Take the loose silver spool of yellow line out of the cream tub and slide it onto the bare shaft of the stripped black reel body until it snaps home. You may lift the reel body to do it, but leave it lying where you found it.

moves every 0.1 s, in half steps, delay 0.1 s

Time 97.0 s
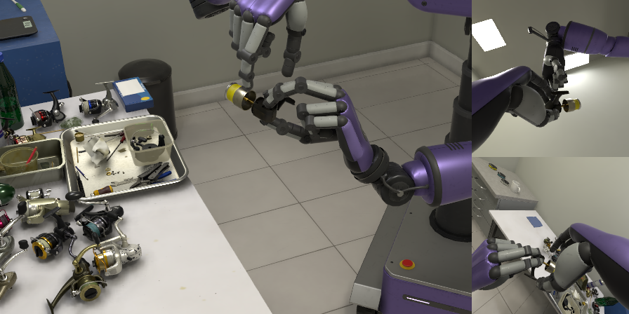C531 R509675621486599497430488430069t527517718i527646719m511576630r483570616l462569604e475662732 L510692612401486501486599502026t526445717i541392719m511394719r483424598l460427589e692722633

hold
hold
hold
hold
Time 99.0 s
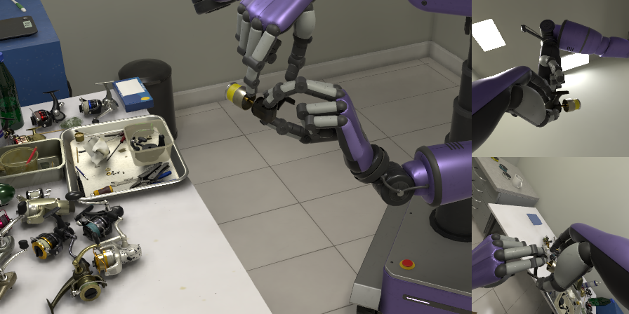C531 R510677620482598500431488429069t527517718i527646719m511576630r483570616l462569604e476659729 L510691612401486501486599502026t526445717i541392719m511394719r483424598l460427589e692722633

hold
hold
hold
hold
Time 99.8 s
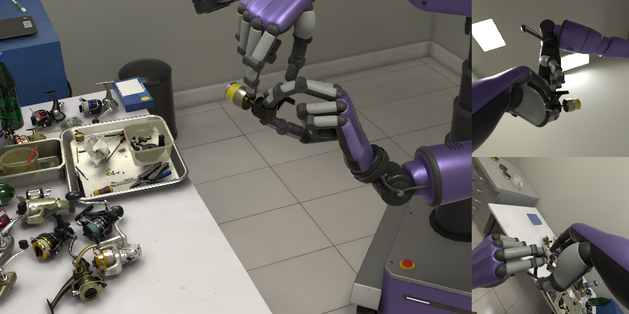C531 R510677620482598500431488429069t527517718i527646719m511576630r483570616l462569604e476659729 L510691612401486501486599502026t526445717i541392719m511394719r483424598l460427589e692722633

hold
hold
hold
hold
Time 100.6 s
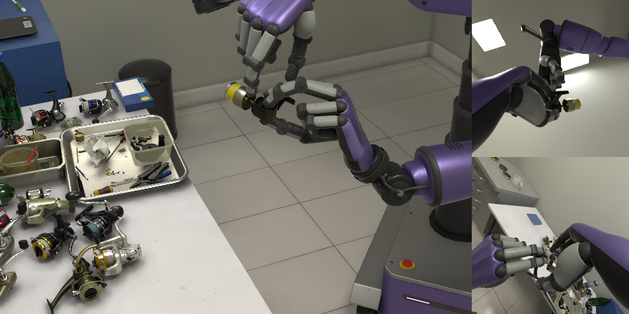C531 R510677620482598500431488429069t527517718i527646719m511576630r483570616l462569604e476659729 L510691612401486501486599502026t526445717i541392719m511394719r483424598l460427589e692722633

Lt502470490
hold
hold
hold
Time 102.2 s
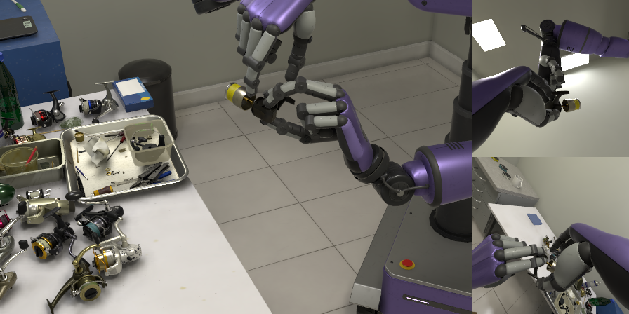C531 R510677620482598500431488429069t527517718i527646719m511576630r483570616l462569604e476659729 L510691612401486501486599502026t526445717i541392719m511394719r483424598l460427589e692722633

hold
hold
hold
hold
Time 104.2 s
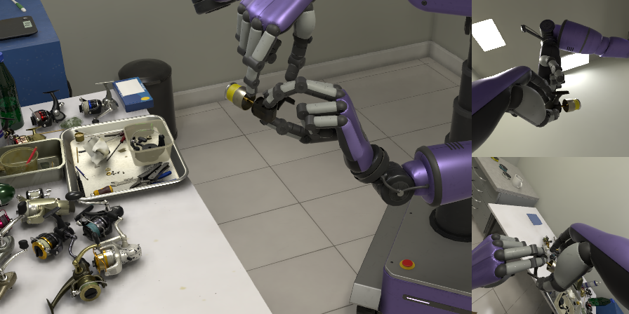C531 R510677620482598500431488429069t527517718i527646719m511576630r483570616l462569604e476659729 L510691612401486501486599502026t526445717i541392719m511394719r483424598l460427589e692722633

hold
hold
hold
hold
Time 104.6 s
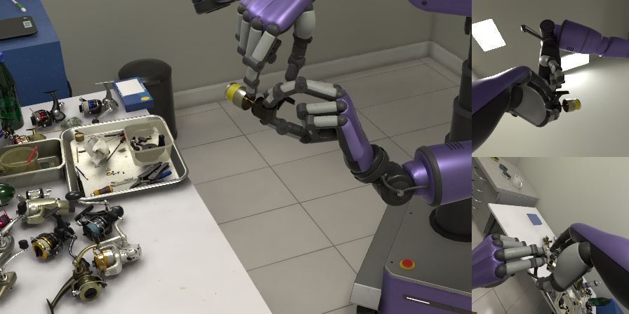C531 R510677620482598500431488429069t527517718i527646719m511576630r483570616l462569604e476659729 L510691612401486501486599502026t526445717i541392719m511394719r483424598l460427589e692722633

hold
hold
hold
hold
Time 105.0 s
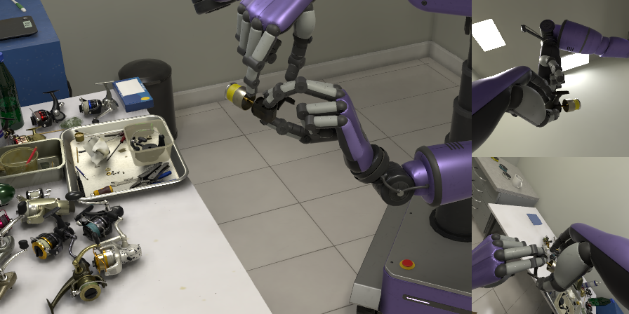C531 R510677620482598500431488429069t527517718i527646719m511576630r483570616l462569604e476659729 L510691612401486501486599502026t526445717i541392719m511394719r483424598l460427589e692722633

hold
hold
hold
hold
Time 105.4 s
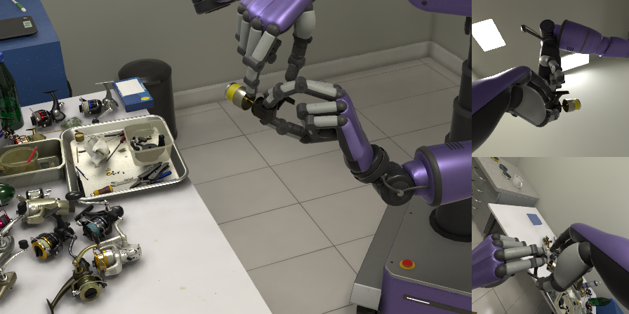C531 R510677620482598500431488429069t527517718i527646719m511576630r483570616l462569604e476659729 L510691612401486501486599502026t526445717i541392719m511394719r483424598l460427589e692722633

hold
hold
hold
hold
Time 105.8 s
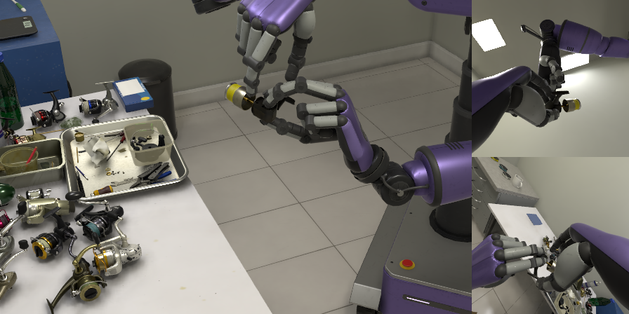C531 R510677620482598500431488429069t527517718i527646719m511576630r483570616l462569604e476659729 L510691612401486501486599502026t526445717i541392719m511394719r483424598l460427589e692722633

hold
hold
hold
hold
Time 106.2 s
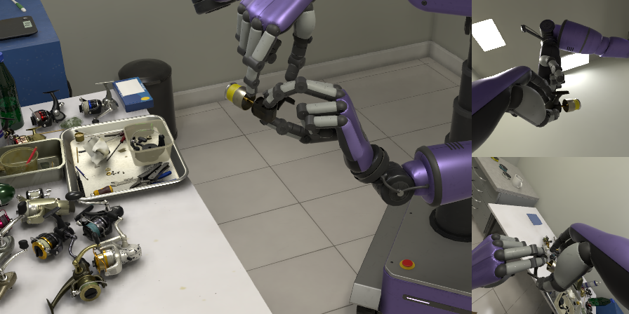C531 R510677620482598500431488429069t527517718i527646719m511576630r483570616l462569604e476659729 L510691612401486501486599502026t526445717i541392719m511394719r483424598l460427589e692722633

hold
hold
hold
hold
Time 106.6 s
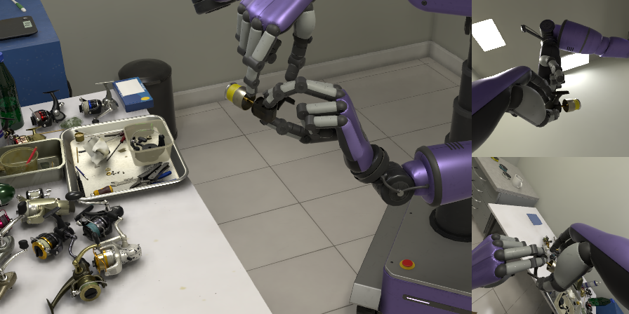C531 R510677620482598500431488429069t527517718i527646719m511576630r483570616l462569604e476659729 L510691612401486501486599502026t526445717i541392719m511394719r483424598l460427589e692722633

hold
hold
hold
hold
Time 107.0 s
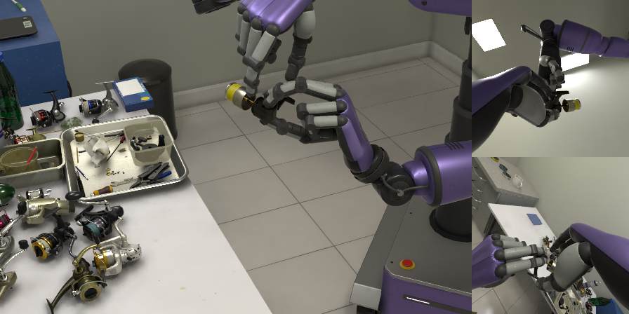C531 R510677620482598500431488429069t527517718i527646719m511576630r483570616l462569604e476659729 L510691612401486501486599502026t526445717i541392719m511394719r483424598l460427589e692722633

hold
R497516503499502498500e496498507
R493534502500502494500e490494520
R491538502e490496520 Li498511496
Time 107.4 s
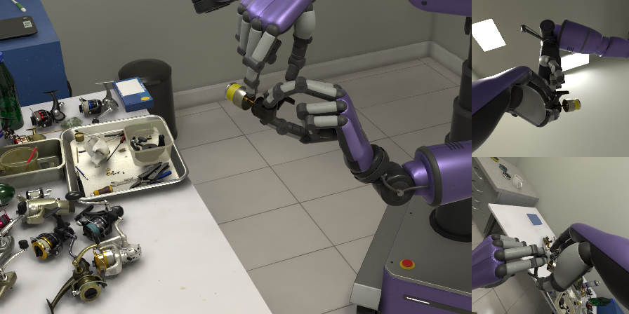C531 R510678620483599500431488429069t527517718i527646719m511576630r483570616l462569604e476658730 L510691612401486501486599502026t526445717i541392719m511394719r483424598l460427589e692722633

R493526502e494496513
R499520504e495496509
R499518504e498498506
R499512504e500502500
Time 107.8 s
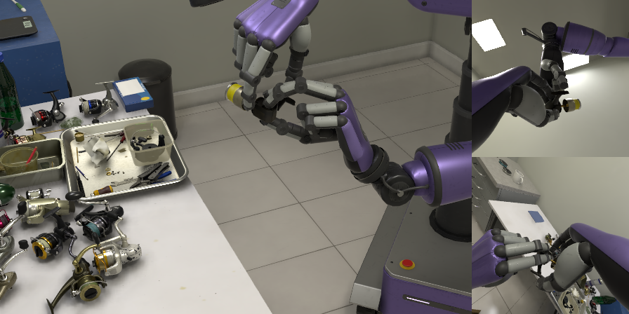C531 R509685619485599501430490429069t527517718i527646719m511576630r483570616l462569604e473656735 L510691612401486501486599502026t526445717i541393719m511394719r483424598l460427589e692722633

hold
hold
hold
R501498502
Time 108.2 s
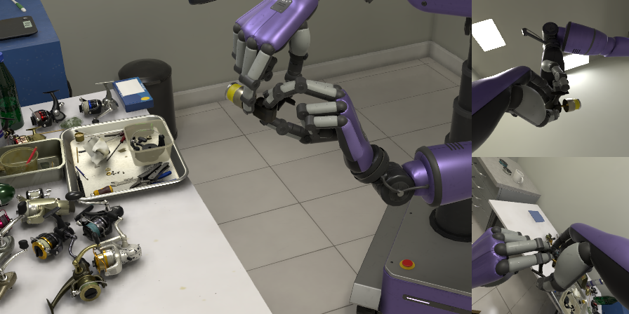C531 R508687620485599500430490429069t527517718i527646719m511576630r483570616l462569604e473655737 L510691612401486501486599502026t526445717i541393719m511394719r483424598l460427589e692722633

hold
hold
hold
hold
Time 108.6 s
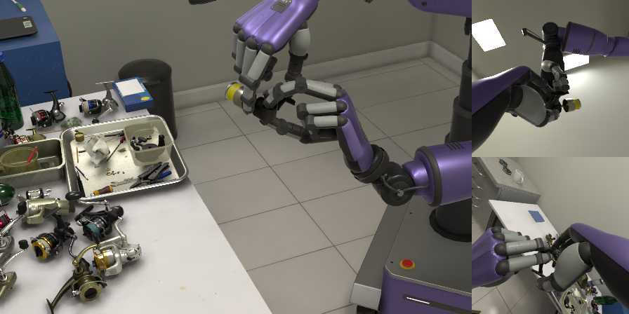C531 R508687620485599500430490429069t527517718i527646719m511576630r483570616l462569604e473655737 L510691612401486501486599502026t526445717i541393719m511394719r483424598l460427589e692722633

R501498502t500501500i500498500
Rt500505500i500494500 Li498510497
hold
Rt500504500i500495500
Rt500504500i500501500
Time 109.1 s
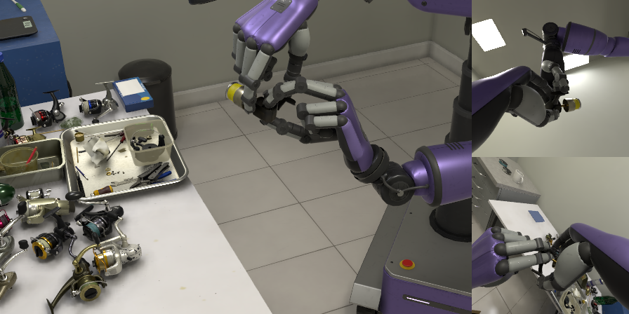C531 R508687620485599500430490429062t527521718i527642719m511576630r483570616l462569604e472656737 L510691612401486501486599502026t526445717i541392719m511394719r483424598l460427589e692722633

hold
Rt500501500i500497500m500500499
Rt500511499i501484499m500500496r500501496l501500497
Rt501523497i502473497m500499494r500500495l501501495
Rt502530496i503469496m500499494r500500495
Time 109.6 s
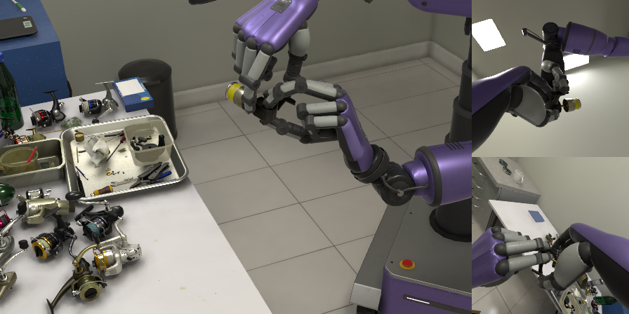C531 R508687620485599500430490429059t527523718i527640719m511576629r483570615l463569604e472656737 L510691612401486501486599502026t526445717i541392719m511394719r483424598l460427589e692722633

Rm500500494r500500495l501501496
Rt501532495i502468495m500500494r500501495l501501496
Ri502468495m500500495r500501495l501501496
Rm500500495r500501495l500501496
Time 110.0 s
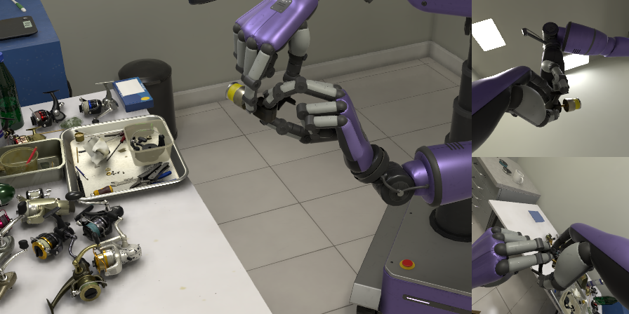C531 R508687620485599500430490429057t527525718i527638719m511576620r483571608l463570597e472655737 L510692612401486501486599502026t526445717i541392719m511394719r483424598l460427589e692722633

Rm500500495r499501495l500501496
Rm500500495r499501495l500501496
Rm500501496r499501496l500501496
Rm500502497r500502497l500501497
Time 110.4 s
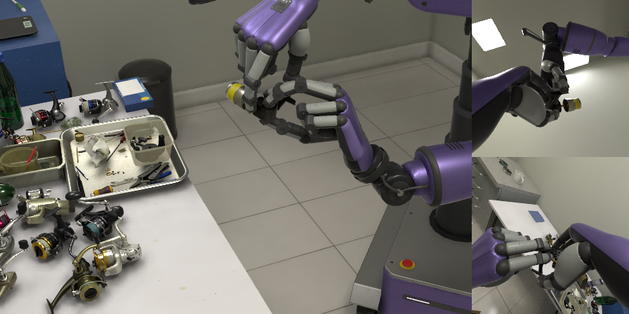C531 R508687619485599500430490429057t527525718i526639719m511576614r483572601l462572592e472656737 L510691612401486501486599502026t526445717i541392719m511394719r483424598l460427589e692722633

hold
Rm500502498r499503499l500501499
hold
hold
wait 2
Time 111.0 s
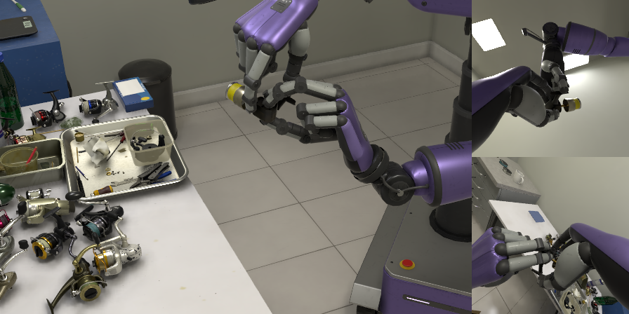C531 R508687619485599500430490429058t527525718i526639719m511579609r482575598l461574589e472656737 L510691612401486501486599502026t526445717i541392719m511394719r483424598l460427589e692722633

hold
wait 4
Lt501470490
hold
hold
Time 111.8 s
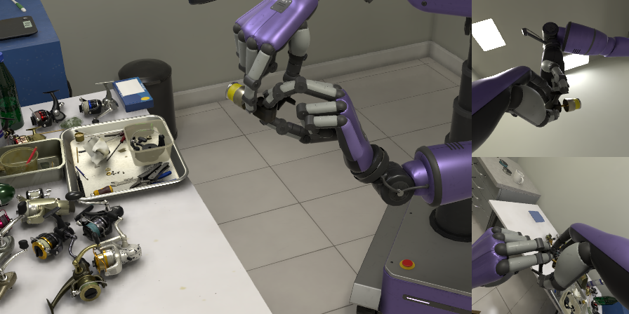C531 R508687619485599500430490429058t527525718i526639719m511579609r482575598l461574589e472656737 L510691612401486501486599502026t526445717i541392719m511394719r483424598l460427589e692722633

Lt502470490
hold
hold
hold
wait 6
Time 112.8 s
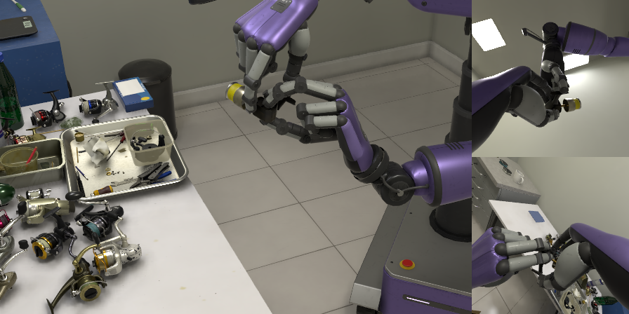C531 R508687619485599500430490429058t527525718i526639719m511579609r482575598l461574589e472656737 L510691612401486501486599502026t526445717i541392719m511394719r483424598l460427589e692722633

hold
hold
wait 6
Lt501477493i499508498m500513494
Lt500492498i500503499m500504498r501500500l499500500
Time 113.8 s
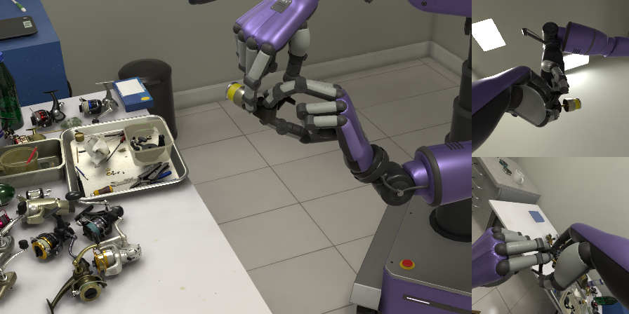C531 R508687619485599500430490429058t527525718i526639719m511579609r482575598l461574589e472656737 L510691612401486501486599502026t526445717i541392719m511394719r483424598l460427589e692722633

Lt500501500i500499500m500499500
Lt500502500i500498500m499498500r501500500l499500500
Lt500503500i499497500m500497500
R501496502 Lt500503500i500496500m500496500
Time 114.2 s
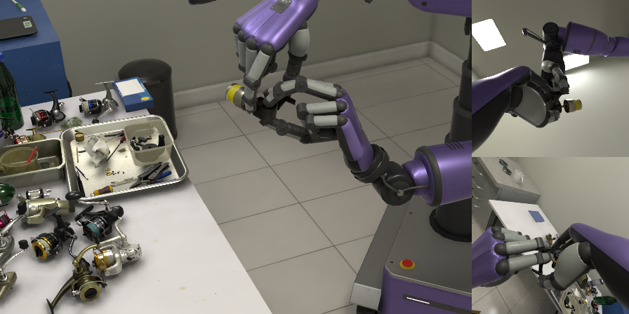C531 R508688620485599500430490429058t527525718i526639719m511579609r482575598l461574589e472656737 L510691612401486501486599502031t526448718i541391719m511392719r484424598l459427589e692722633

Lt500510500i500489500m500487500r500503507l501500502
Lt501511500r499503506l502502505
Lt501506500r499503512l503504510
Lr499502508l502502506
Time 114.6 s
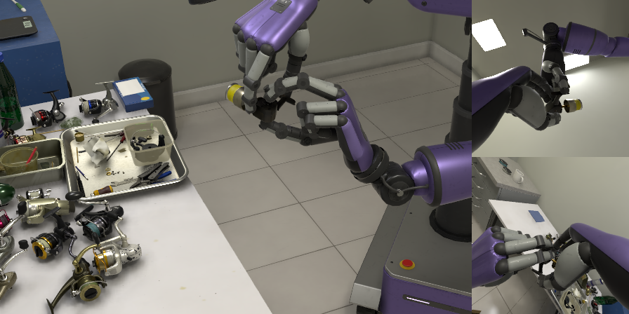C531 R508688620485599500430490429058t527525718i526638719m511579609r482575598l461574589e472656737 L510691612401485501486599502054t526459718i541380719m511379719r484427604l461428593e692722633

Lt500498500r499500506l502502508
Lt500499500r499500504l501502505
Lr499500504l501502505
Ll500500503
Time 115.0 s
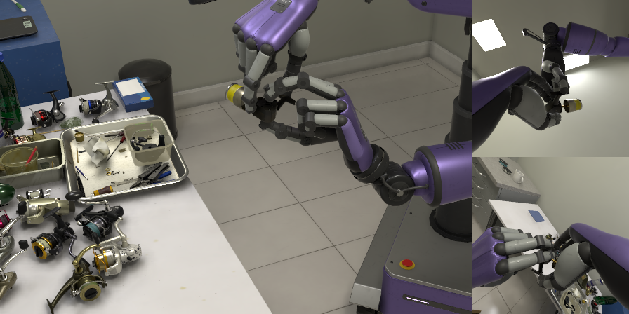C531 R508688620485599500430490429058t527525718i526638719m511579609r482575598l461574589e472656737 L510691612401486501486599502053t527458718i541379719m511378719r483429613l463432602e692722633

Li500499500r500501502
R499494502
R481492503
R460490503
R432488506
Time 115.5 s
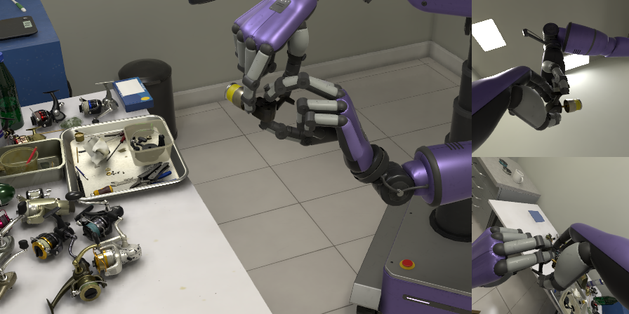C531 R507687619485599500430490429058t527525718i526638719m511579609r482575598l461574589e472655738 L510691612401485501486599502054t527458718i541378719m511378719r483430616l462432605e692722633

R413488507
R406500515498510499500e489504538
R407516526498518499500e493508533
R412532531497524503500e493514531
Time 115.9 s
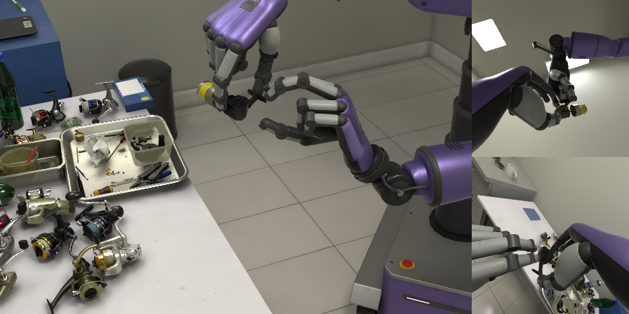C531 R490686621486599502428491431058t527525718i526638719m511579609r482575598l461574589e469654747 L510691612401486501486599502054t527458718i541378719m511378719r483430616l462432605e692722633

R414538534496526505500e495516526
R414540534498526506500e497518518
R413538536499526504500e501520513
R413538536499528504500e502520509
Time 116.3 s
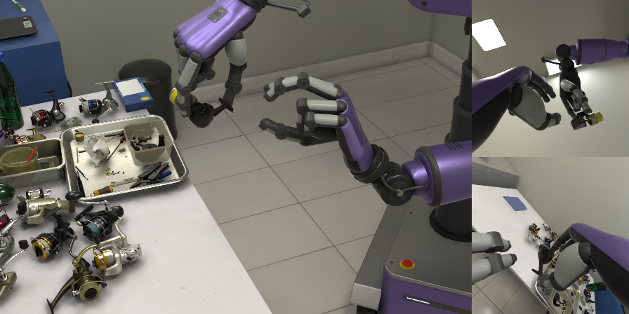C531 R471695627486599504417491444058t527525718i526638719m511579609r482575598l461574589e467656756 L510691612401486501486599503054t527458718i541378719m511378719r483430616l462432605e692722633

R415540536499528504500e501514502
R414542534501526504500
R414540534501526504500
R414538534500526506500
